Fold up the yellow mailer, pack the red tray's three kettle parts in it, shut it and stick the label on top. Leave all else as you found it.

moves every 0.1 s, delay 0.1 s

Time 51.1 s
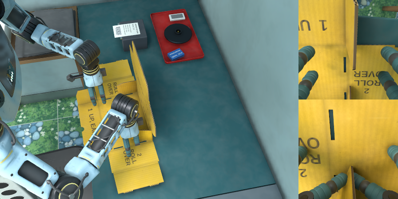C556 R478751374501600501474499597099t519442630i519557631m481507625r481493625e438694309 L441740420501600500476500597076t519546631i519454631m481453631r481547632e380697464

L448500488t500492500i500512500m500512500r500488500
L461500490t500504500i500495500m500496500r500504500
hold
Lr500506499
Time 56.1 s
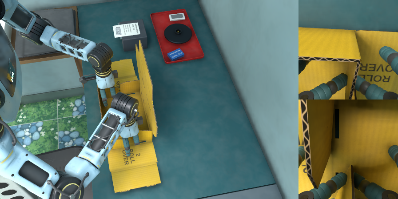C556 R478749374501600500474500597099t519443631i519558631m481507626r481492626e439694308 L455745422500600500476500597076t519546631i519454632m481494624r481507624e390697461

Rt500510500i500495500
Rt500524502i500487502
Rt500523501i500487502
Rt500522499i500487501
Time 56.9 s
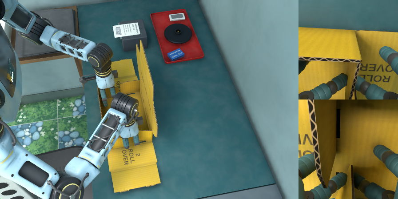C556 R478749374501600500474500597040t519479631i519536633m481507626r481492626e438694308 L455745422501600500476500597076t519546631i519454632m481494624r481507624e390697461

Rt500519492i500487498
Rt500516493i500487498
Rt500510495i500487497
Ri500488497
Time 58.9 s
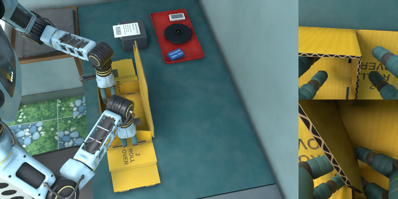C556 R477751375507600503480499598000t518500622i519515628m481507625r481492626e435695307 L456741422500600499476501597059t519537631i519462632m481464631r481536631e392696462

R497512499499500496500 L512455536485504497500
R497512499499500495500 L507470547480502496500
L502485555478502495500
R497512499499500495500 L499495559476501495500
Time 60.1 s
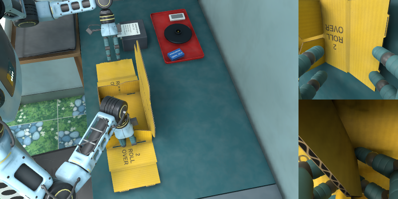C556 R477750375516599504480499598000t518500623i519514627m481507626r481492626e433695304 L459738464513576436485565574059t519537631i519462632m481463631r481537631e380690475

hold
R498512497499500497500
L500502499
hold
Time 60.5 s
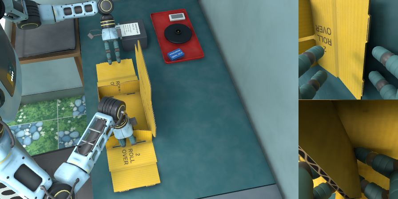C556 R477750375517598505480499598000t518499623i519514627m481507626r481492626e433695304 L459744465513573433486569571059t519537631i519462632m481463631r481537631e381691474

hold
L503501488499500500500
L505500478496500499500
L506494472491500498500
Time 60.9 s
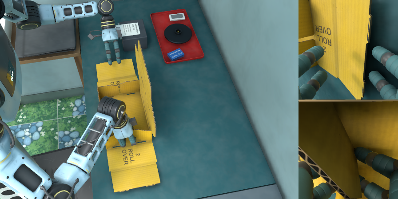C556 R477750375517598505480498598000t518499623i519514627m481507626r481492626e433695304 L459744462513572432486569571059t519537631i519462632m481463631r481537631e381692473

L506484473486500497500
L506471475482500497500
L505461477480500496500
L505455478480500496500
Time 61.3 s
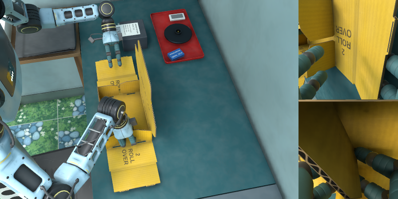C556 R477750375517598505480498598000t518499623i519514627m481507626r481492626e433695304 L461737454516560421488580558059t519537631i519462632m481463631r481537631e382693471

L504453476480501495500
L505456474480501496500
L506460469480500496500
L507467465480500496500
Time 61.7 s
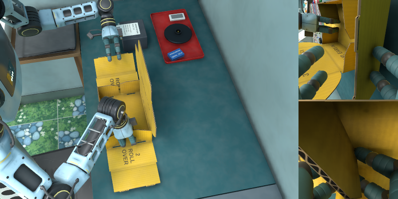C556 R477750375518598505480499598000t518499623i519514627m481507626r481492626e433695304 L462723446517541410492591540060t519538631i519462632m481463631r481538631e382695468

L508474462479500496500
L508483461478500495500t500499499
L508493462477500495500
L505510474477500495500r500499500
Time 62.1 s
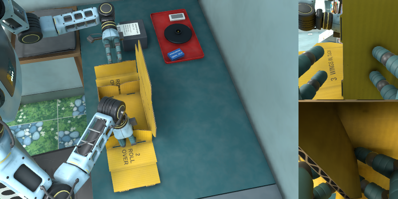C556 R477750375518598505480498598000t518499623i519514627m481507626r481492626e433695304 L465716434519519404496598518059t519537631i519462632m481463631r481537631e383698461

L503525488479500496500
R498512498 L501535497489500498500
L500536498501500500500t500500501
L500528493513500503500r500503501
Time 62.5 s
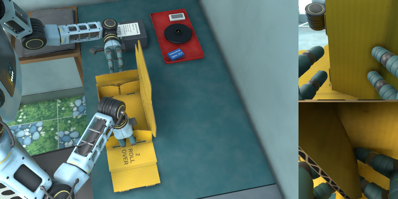C556 R477750375518598505480498598000t518499623i519514627m481507626r481492626e433695304 L465724432519502402499600502059t519537631i519462632m481463631r481531630e388699457

L501518489520500504500
L502508488524500505500r500511501
L502503489526500506500r500517502
L503500490526500506500r500519501
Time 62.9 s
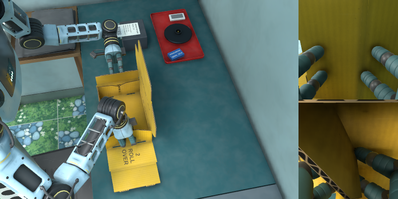C556 R477750375518598505480498598000t518499623i519514627m481507626r481492626e433695304 L466729429518525405495597525059t519537631i519462632m481463631r481534631e385699458

L502499490525500505500i500501499r500508500
L502500491525499505500r500499500
L502501490525499505500r500496500
L502502490525500506500
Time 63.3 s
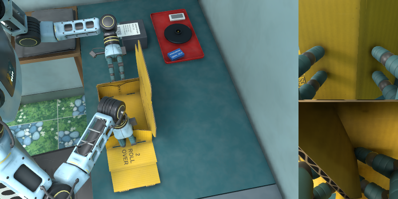C556 R477750375518598505480499598000t518499623i519514627m481507626r481492626e433695304 L466729426517551416490586550058t519537631i519463631m481463631r481540631e382698461

L502503490525500505500
L502504491525501505500
L502506491525500505500r500499500
L502507491525500505500
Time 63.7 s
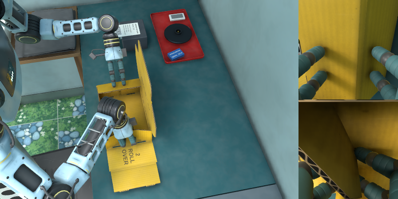C556 R477750375518598505480499598000t518499623i519514627m481507626r481492626e433695304 L467731424513573433486568571057t519537631i519463631m481463631r481538631e384697463

L501509492524500505500e515499498
L502509493524500505500i500499501
L501509493522500505500
L501507495516500503500m500499501
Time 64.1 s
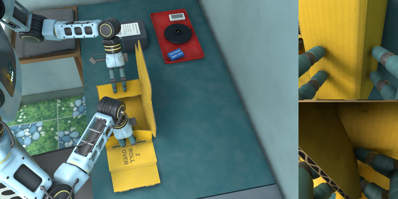C556 R477750375518598505480499598000t518499623i519514627m481507626r481492626e433695304 L467734422509588454483547586058t519537631i519463631m481463631r481538631e388697462

hold
L501502498504500501500
hold
L500501499
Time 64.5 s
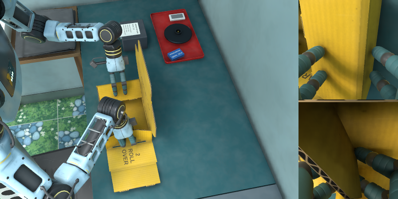C556 R477750375518598505480498598000t518499623i519514627m481507626r481492626e433695304 L467735422508592461482540590058t519537631i519463631m481463632r481538631e390697462

hold
L500502500501500500500t500495500m500499500r500495500
L500507500507500502500
L500513500514500503500t500495500m500500499r500495500
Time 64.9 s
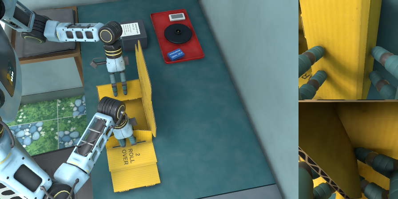C556 R477750375518598505480498598000t518499623i519514627m481507626r481492626e433695304 L467735422507592462482539590055t519533631i519462631m481462632r481535631e390696462

L500518499521500505500t500498500r500495500
L500520499524500505500t500501500r500495500
L500519499525500505500t500501500r500494500
L500517500525500503500m500499501r500494500
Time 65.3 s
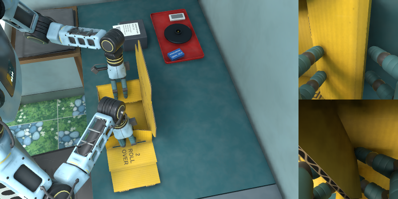C556 R477750375518598505480498598000t518499623i519514627m481507626r481492626e433695304 L467741422503599484481516597054t519532631i519462631m481462631r481529632e396696460

L498512502520500496500r500494500
L497507503514500487500t500493499i500509499m500510500r500491498
L495504504510500480500m500511499
L495503504507500476500t500493499i500510499m500511499r500493498
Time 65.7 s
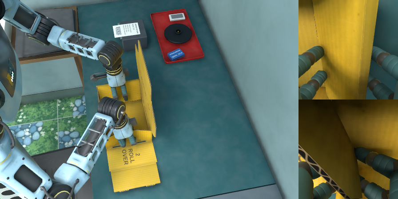C556 R477750375518598505480498598000t518499623i519514627m481507626r481492626e433695304 L467744423512599503481500598046t519528631i519465631m481467631r481522631e394696460

L495502503506500474500t500494499i500510499m500509499r500493498
L495501503506500474500t500495500i500510499m500507499r500493499
L496501503506501474500t500495499i500510498m500507498r500493498
L496500503506501474500t500494499i500511498m500508498r500491498
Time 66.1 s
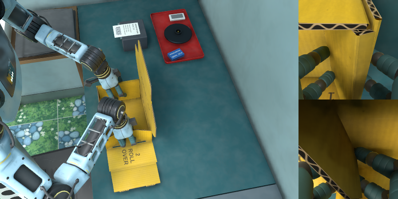C556 R477750375518598505480498598000t518499623i519514627m481507626r481492626e433695304 L466745425539592509480499598033t519521630i519472631m481476630r481516629e383696465

L497500503506501474500t500494499i500512498m500508499r500491498
L497500502505501476500t500494499i500512498m500508499r500490498
L498500501504501482500t500494499i500513497m500509498r500489497
Lt500493498i500513496m500510497r500488495
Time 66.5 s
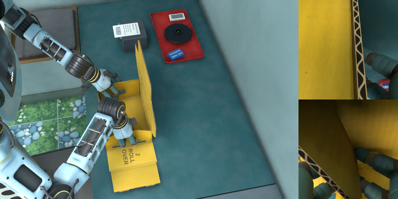C556 R477750375518598505480498598000t518499623i519514627m481507626r481492626e433695304 L466744426561578513481498598016t519514629i519481629m481484629r481511629e374695468

Lt500493498i500512496m500510496r500486494
L499499499t500493499i500511497m500510497r500485494
Lt500494499i500510497m500510497r500483493
Lt500494498i500511496m500511496r500482492
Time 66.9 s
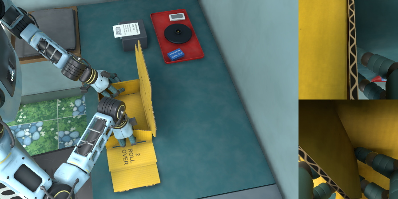C556 R477750375518598505480499598000t518499623i519514627m481507626r481492626e433695304 L466744426564576514481498598005t519509628i519488628m481488628r481509630e373695468

Lt500493497i500512495m500513495r500481490
Lt500492496i500513494m500514493r500480489
Li500514494m500515493
L500501498t500493497i500512495m500513494r500481490
L500503498t500496499i500508497m500508497r500486493
L500506498t500499499i500504498m500505498r500489494
L500508498t500500499i500501500m500502499r500491496
L500508498t500501500i500499500m500501500r500493497
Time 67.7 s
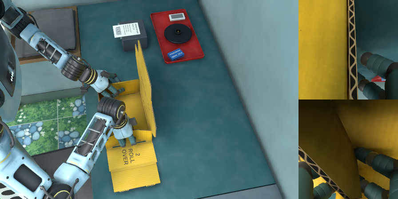C556 R477750375518598505480499598000t518499623i519514627m481507626r481492626e433695304 L466745426564575514481498598006t519509628i519488628m481488628r481509630e373695468

Lt500501501i500498501m500499500r500494498
L500507498t500501501i500498501m500498500r500495498
Lt500501501i500498501m500498500
Lt500501501m500499501r500496499
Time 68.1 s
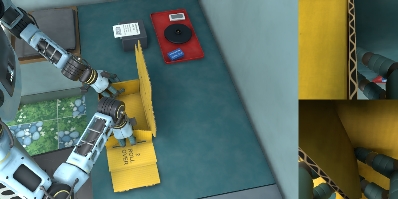C556 R477750375518598505480499598000t518499623i519514627m481507626r481492626e433695304 L465745426563576513481499598010t519511629i519485629m481486629r481510630e373695468

Lm500499501r500496499
Lt500501500
Lt500499499i500502499m500502499r500494497
L500507499t500493497i500512496m500512496r500485493
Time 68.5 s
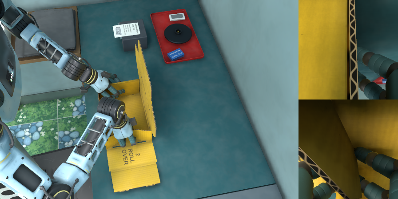C556 R477750375518598505480499598000t518499623i519514627m481507626r481492626e433695304 L465745426563577513481499598013t519512630i519483630m481485630r481510630e373695468

L500509499t500486493i500523489m500522489r500475485
L500511498t500484492i500525487m500524487r500471482
L500512498t500486493
L500514498t500487493i500521488r500473483
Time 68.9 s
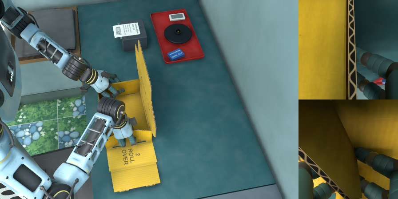C556 R477750375518598505480499598000t518499623i519514627m481507626r481492626e433695304 L465746426563577513481499598004t518508628i519489628m481489628r481509629e374695468

L500516498m500521488
hold
hold
L500512498
L500507498
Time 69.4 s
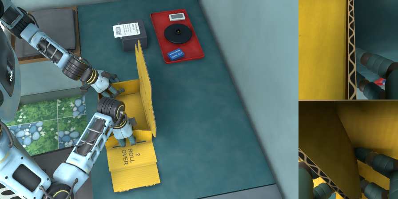C556 R477750375518598505480499598000t518499623i519514627m481507626r481492626e433695304 L465746426562577512482499598004t518508628i519489628m481489628r481509629e374695468

L500506498
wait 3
L500507498
L500509498
L500510498
L500512498
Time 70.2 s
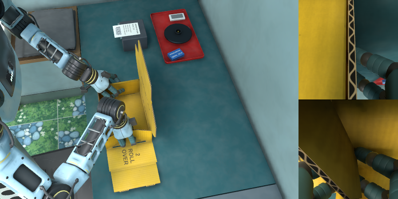C556 R477750375518598505480499598000t518499623i519514627m481507626r481492626e433695304 L465746426562577513481499598004t518508628i519489628m481489628r481509629e373695468

L500515498
L500518498
hold
L500517498
L500512498
